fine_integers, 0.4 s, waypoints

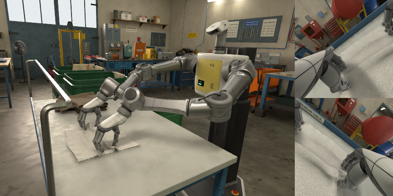R 862 11 821, 4 0 -100, 99 15 4, 42, tips 14 22 135, 25 80 136, 7 80 136, -12 81 131. L 825 235 820, 4 1 -100, -99 -14 -4, 42, tips 14 -22 135, 25 -80 136, 6 -80 135, -11 -81 131. Base. Camera 983 970 1236, -40 -88 -26, -91 40 4
86154,1103,82131,20309,23578,382,4178,1380,2182,13463,2452,7991,13578,683,7967,13575,-1163,8086,13133,82535,23495,82009,-23534,20361,-324,4234,1378,-2167,13452,2517,-8033,13586,633,-8009,13525,-1109,-8058,13140,0,0,0

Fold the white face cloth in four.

86175,1051,81695,20311,23575,381,4218,1342,2163,13460,2448,7997,13576,679,7974,13571,-1160,8092,13130,82548,23502,81398,-23536,20357,-325,4265,1374,-2141,13351,2514,-8039,13583,630,-7999,13522,-1106,-8064,13136,0,-23,-4
